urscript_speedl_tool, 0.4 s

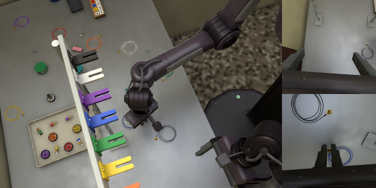R -61 988 317, -1 100 -1, -74 -2 -68, 9. L 129 785 100, -49 84 -23, -31 8 95, 110. Camera 1020, -6 92 39, 100 7 0

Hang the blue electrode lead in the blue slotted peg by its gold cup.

speedl(in_tool([-0.003, 0.013, -0.151, -0.36, -0.01, 0.43]), a=5) # right
rq_move(239) # right
speedl(in_tool([-0.001, 0.000, -0.001, 0.00, 0.00, 0.00]), a=5) # left
rq_move(0) # left
